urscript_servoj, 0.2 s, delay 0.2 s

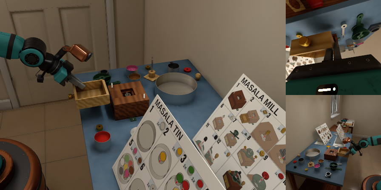R joints 12 -23 135 6 26 -8, 534 -89 112, 66 -9 -74, 13 99 0, 5. Camera 364 -1056 747, 34 74 -58, 91 -41 1
servoj([0.2058, -0.4043, 2.3635, 0.1032, 0.4543, -0.1477])
rq_move(245)

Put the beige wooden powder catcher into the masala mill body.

servoj([0.2013, -0.3435, 2.4511, 0.1386, 0.3083, -0.1851])
rq_move(255)
